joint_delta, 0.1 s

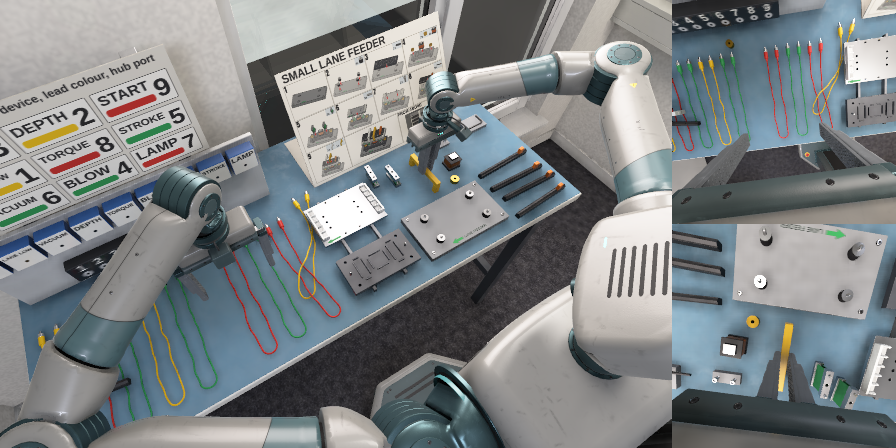R joints 98 41 -105 102 -86 79 -120, 610 -225 909, 0 0 -100, 0 100 0, 13. L joints 111 64 -90 120 108 -102 58, 478 350 1085, 0 0 -100, 0 -100 0, 128. Torso joints 673. Base. Camera 96 315 1775, 47 -23 -85, -50 -87 -4

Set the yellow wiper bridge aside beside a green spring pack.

R496499499500496496502487 B500500500
